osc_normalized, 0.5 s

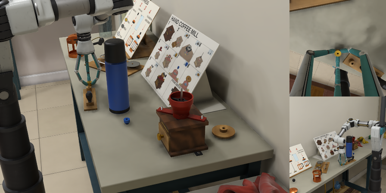R 380 140 19, 0 0 -100, -27 -96 0, 18, tips 0 -15 198, 13 8 198, -13 8 198. Base. Camera -61 -1370 733, 38 80 -46, 89 -45 -4

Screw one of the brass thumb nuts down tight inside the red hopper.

[0.175, -0.212, 0.468, 0.000, 0.000, 0.000, 0.97, 0.000, 0.000, 0.000, 0.000, 0.000, 0.000, 0.000, 0.000, 0.000, 0.000, 0.000, 0.000]
